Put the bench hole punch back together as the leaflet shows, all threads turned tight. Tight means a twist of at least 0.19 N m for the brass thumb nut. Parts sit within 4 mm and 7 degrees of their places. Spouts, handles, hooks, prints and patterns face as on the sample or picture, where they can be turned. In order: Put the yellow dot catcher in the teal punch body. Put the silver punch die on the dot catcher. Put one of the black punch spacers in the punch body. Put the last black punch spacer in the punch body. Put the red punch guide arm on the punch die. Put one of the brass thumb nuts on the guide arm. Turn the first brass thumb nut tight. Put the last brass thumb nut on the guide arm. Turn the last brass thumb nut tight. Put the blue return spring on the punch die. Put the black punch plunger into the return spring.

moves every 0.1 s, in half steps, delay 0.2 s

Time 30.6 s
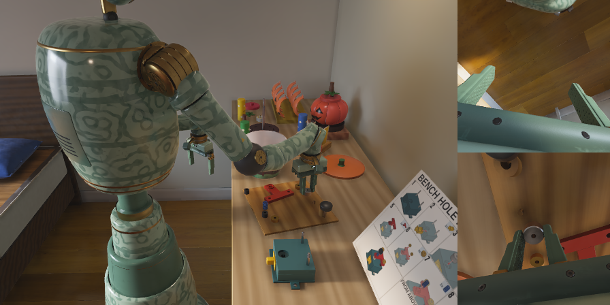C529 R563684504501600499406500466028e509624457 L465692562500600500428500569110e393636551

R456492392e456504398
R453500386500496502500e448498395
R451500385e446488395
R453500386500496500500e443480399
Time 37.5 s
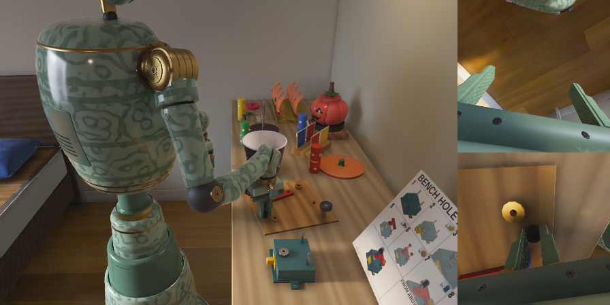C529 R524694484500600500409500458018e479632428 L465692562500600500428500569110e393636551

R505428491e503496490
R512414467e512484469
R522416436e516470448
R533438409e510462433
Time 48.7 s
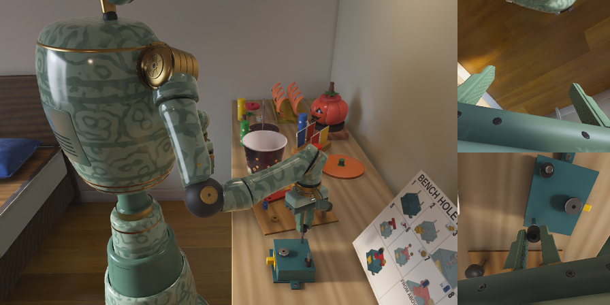C529 R547672441500600499410500456019e481621411 L465692562500600500428500569110e393636551

R500514500
R500522502
R500530500
R500534500
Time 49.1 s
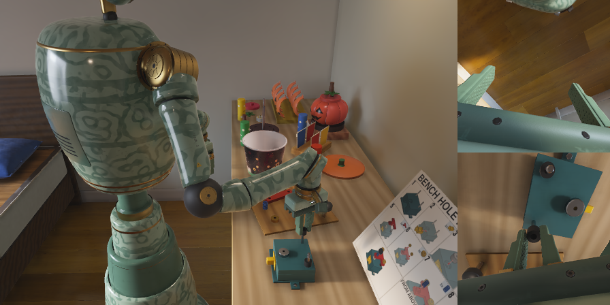C529 R547675441500600499410500456019e481622411 L465692562500600500428500569110e393636551

R500534500
R498526500e494512513
R498514500
hold
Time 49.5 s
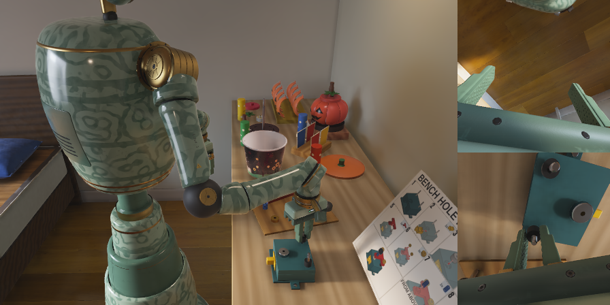C529 R547682441500600499410500456019e480624414 L465692562500600500428500569110e393636551

R500502500
hold
hold
R500502500500500500509
hold
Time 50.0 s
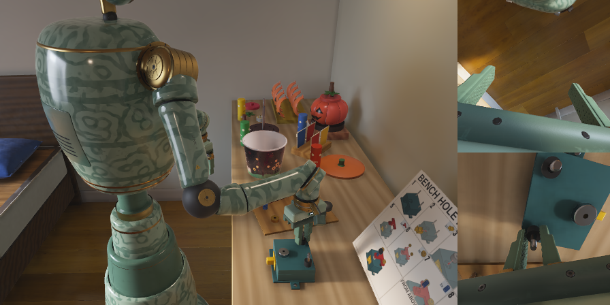C529 R547684441501600499410500456019e479625415 L465692562500600500428500569110e393636551

hold
R500498500
R500492500
R500482500
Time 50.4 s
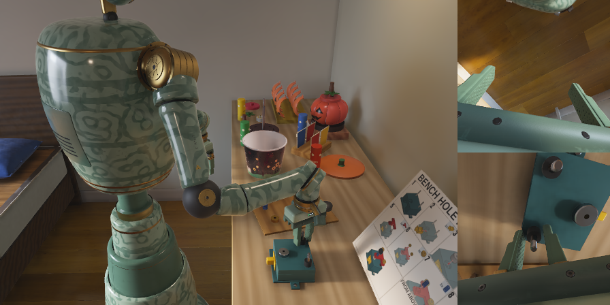C529 R547684441500600499410500456028e479625415 L465692562500600500428500569110e393636551

R500464500
R500442498
R499440506500500500516
R495460522
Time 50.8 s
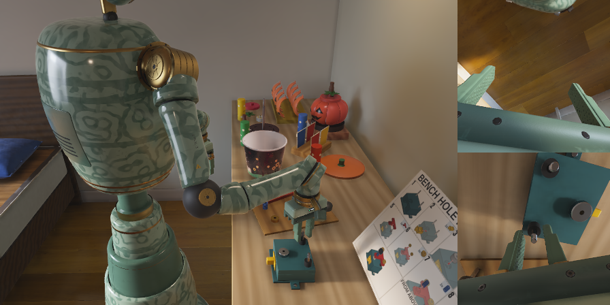C529 R547680441501600499410500456028e480624414 L465692562500600500428500569110e393636551

R492480551e514504514
R488494585e520516533
R485498611e529520546
R484498621e534522554
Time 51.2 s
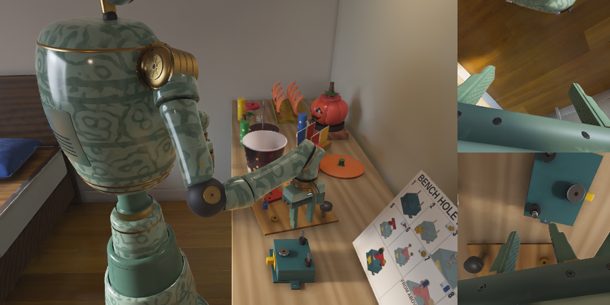C529 R546671446501600499410500456044e482622412 L465692562500600500428500569110e393636551

R483498625502498500500e535524565
R481500627e534524574
R481502627e528522584
R481508625e521520593
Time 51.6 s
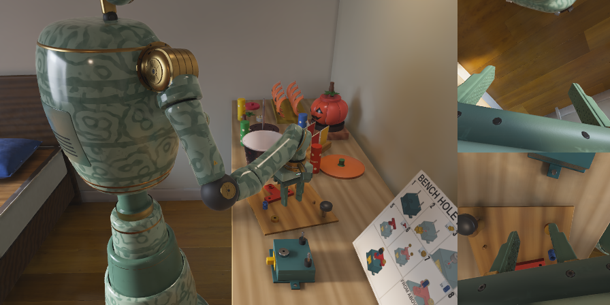C529 R542671474501600499411500455044e489626423 L465692562500600501428500569110e393636551

R481522627500498500500e513520598
R481540625e506516599
R483554609e500510585
R486558583
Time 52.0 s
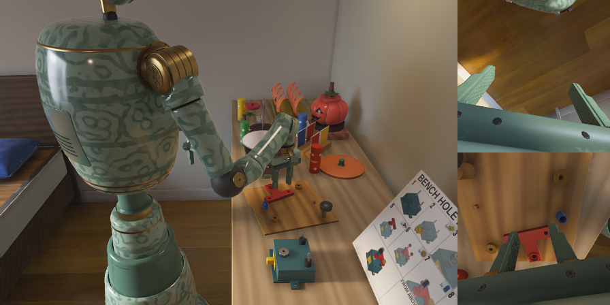C529 R538675501500600499411500455044e494631443 L465692562500600501428500569110e393636551

R490550551
R495532522
R497516506
hold
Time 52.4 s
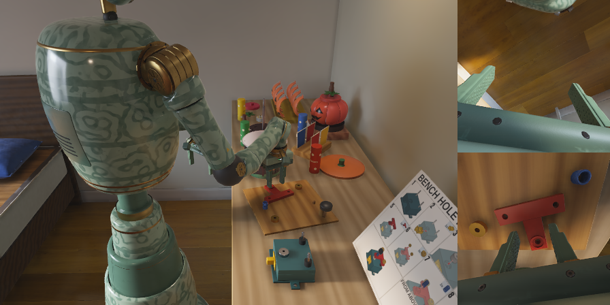C529 R536686517500600499411500455044e495632458 L465692562500600500428500569110e393636551

hold
R500500498
hold
R500504498
R500508498
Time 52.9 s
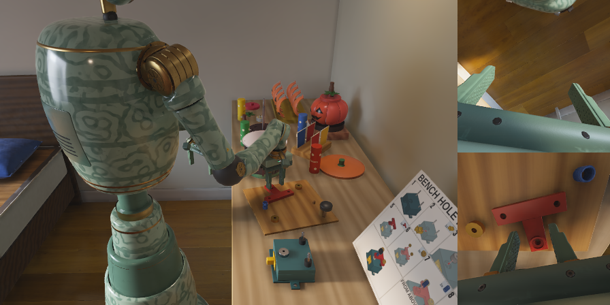C529 R536688517501600499411500455044e494632458 L465692562500600500428500569110e393636551

R500518500
R500532500
R500534500
R500526500
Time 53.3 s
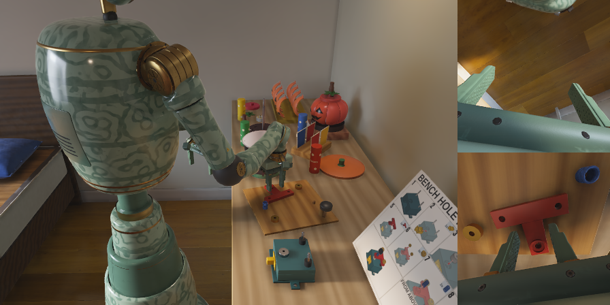C529 R536691517501600499411500455044e495632458 L465692562500600500428500569110e393636551

R498514500
hold
hold
hold
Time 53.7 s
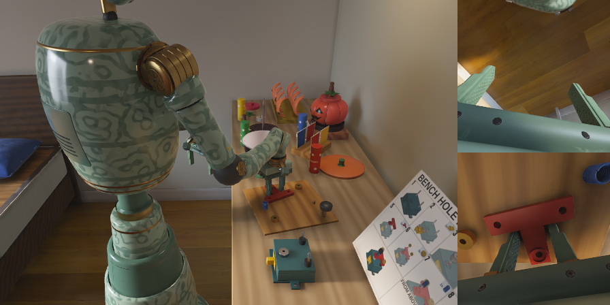C529 R536696517501600499411500455044e495632459 L465692562500600500428500569110e393636551

R500500500500500500484
hold
R500498500
hold
hold
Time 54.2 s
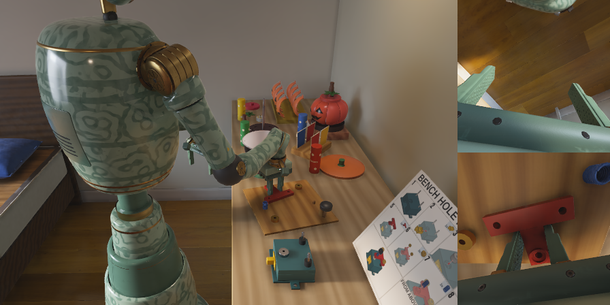C529 R536696517501600499411500455031e495632459 L465692562500600500428500569110e393636551

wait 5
R500486500
R500472498
R501448490500496500500
R501426478500492500500
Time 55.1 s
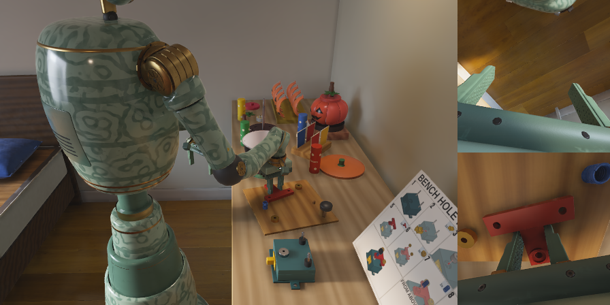C529 R536695517501600499411500455031e495632458 L465692562500600500428500569110e393636551

R502412448500482500500
R504416414500470502500
R505438390500460502500e503486404
R507460376498454500500e497478391
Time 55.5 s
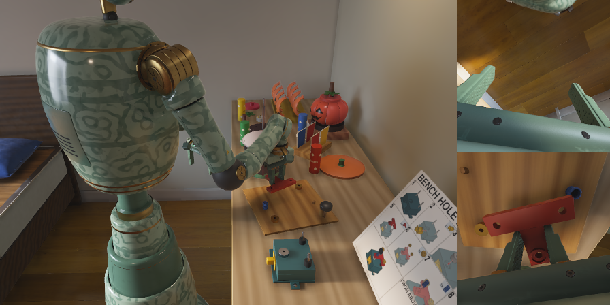C529 R536678509501600500416501446031e495632452 L465692562500600500428500569110e393636551

R505482374498454500500e487470390
R505494372498454502500e476466394
R505498370498454502500e468464400
R505498370500454500500e460464409
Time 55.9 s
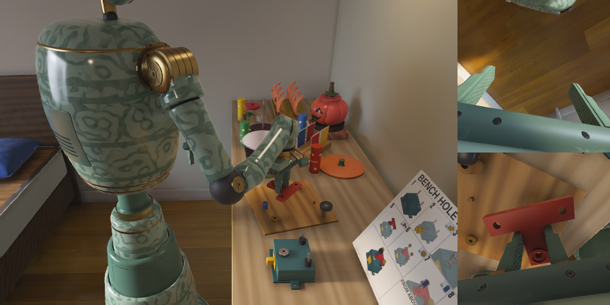C529 R537671484501600500438501422031e494627430 L465692562500600500428500569110e393636551

R505500372500454500500e455464422
R505500372498454500500e451466434
R505498376498454500500e452468446
R504500384498456500500e455474456
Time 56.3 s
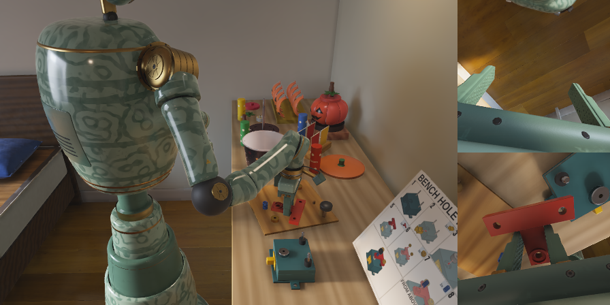C529 R538671459500600501464501407031e485620411 L465692562500600500428500569110e393636551

R501502403498464500500
R502504430498476500500
R500508462500486500500
R499512488
